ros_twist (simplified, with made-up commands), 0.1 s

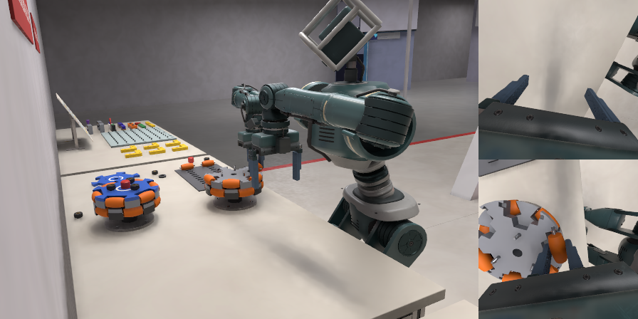R 303 -131 113, 0 0 -100, -97 -26 0, 28. L 330 219 173, 0 -1 -100, -96 -27 0, 110. Base. Camera 587 1139 480, -17 -95 -26, -98 19 -4

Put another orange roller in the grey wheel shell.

right_twist: {linear: {x: 0.000, y: -0.005, z: -0.050}, angular: {x: 0.00, y: 0.00, z: 0.00}}
right_gripper: {position: 0.000}
left_twist: {linear: {x: 0.000, y: 0.000, z: 0.000}, angular: {x: 0.00, y: 0.00, z: 0.00}}
left_gripper: {position: 0.110}
cmd_vel: {linear: {x: 0.000, y: 0.000}, angular: {z: 0.00}}
